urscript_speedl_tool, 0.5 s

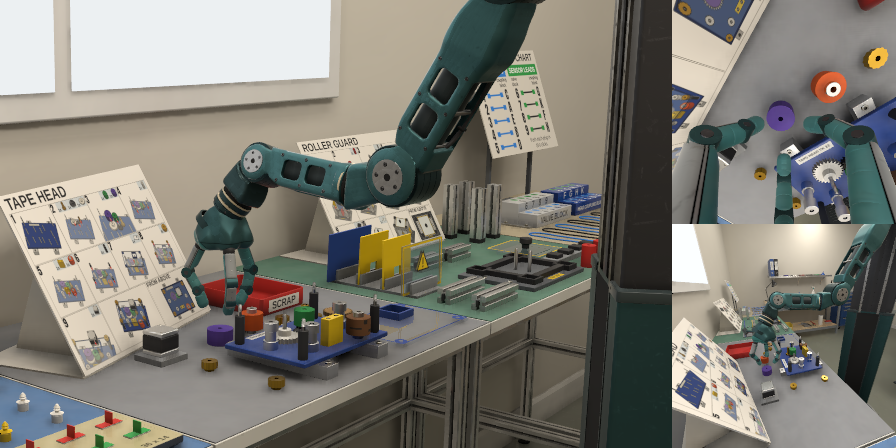R -175 478 1804, 1 100 -1, 98 -1 -22, 53, tips 0 -35 152, 30 17 152, -30 18 152. Base. Camera 1401, 0 19 98, 100 -3 0

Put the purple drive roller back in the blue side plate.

speedl(in_tool([0.000, -0.009, 0.027, 0.00, 0.00, 0.00]), a=5)
rq_move(163)
set_thumb([0.000, 0.000, 0.000])
set_index([0.000, 0.000, 0.000])
set_middle([0.000, 0.000, 0.000])
set_base([0.000, 0.000, 0.000])
